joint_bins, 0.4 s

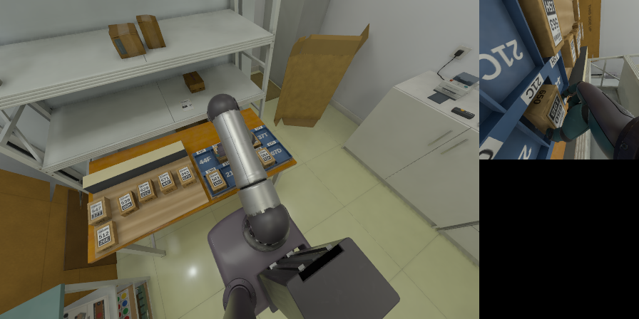R joints 5 68 -24 94 -77 -67 -23, 583 -65 813, 62 1 -78, -1 100 0, 46, tips 15 5 124, 15 88 125, 7 45 62, -10 43 56, -22 42 51. Torso joints 746. Base. Camera 6 120 1619, 49 -26 -83, -47 -88 0

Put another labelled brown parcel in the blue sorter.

126 120 126 133 125 128 131 137 128 111 128 127 144 128 128 128 128 128 128 128 128 128 128 128 128 128 128
